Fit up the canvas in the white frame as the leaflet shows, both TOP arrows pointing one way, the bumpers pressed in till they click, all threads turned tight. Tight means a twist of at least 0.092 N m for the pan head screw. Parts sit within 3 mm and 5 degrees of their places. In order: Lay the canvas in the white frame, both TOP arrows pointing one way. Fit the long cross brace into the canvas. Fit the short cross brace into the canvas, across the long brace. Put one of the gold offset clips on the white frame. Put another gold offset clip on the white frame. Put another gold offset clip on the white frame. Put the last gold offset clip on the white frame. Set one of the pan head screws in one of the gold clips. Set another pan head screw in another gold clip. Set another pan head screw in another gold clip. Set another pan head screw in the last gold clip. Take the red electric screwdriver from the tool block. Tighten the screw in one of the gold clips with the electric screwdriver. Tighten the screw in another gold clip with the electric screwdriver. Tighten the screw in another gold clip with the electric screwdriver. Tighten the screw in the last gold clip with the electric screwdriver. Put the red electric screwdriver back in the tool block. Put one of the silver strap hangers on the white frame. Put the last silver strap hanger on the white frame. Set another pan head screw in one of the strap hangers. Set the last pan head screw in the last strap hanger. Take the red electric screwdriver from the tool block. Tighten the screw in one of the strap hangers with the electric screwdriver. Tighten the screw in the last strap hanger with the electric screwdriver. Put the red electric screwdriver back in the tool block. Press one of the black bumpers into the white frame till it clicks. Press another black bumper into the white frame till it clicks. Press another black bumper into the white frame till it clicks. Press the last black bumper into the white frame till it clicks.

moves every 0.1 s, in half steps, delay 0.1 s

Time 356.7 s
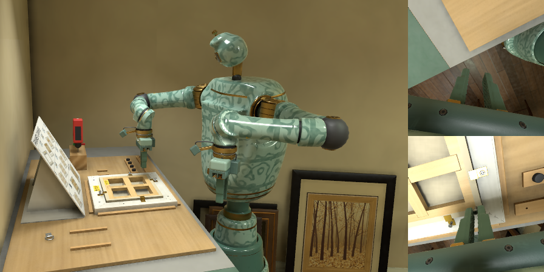C514 R439630630501600498468502595008e426573705 L516613507502600500534499594024e587558506

R522502372497500501500
R522504372
R521504371
R521504371
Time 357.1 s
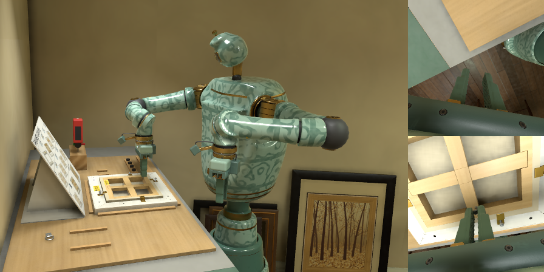C514 R443630603502600498468503595008e424575677 L516613507502600500534499594024e587558506

R521506373496500500500
R519506381
R515508395
R510514427
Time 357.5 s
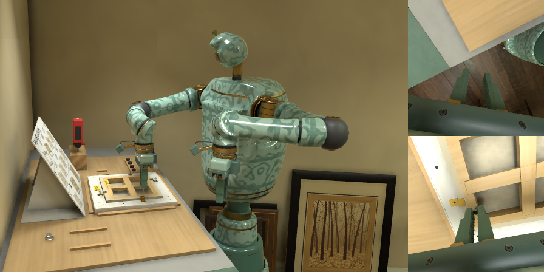C514 R447631577503600497468504595008e431576651 L516613507502600500534499594024e587558506

R506518459
R500512484
R498504496
hold
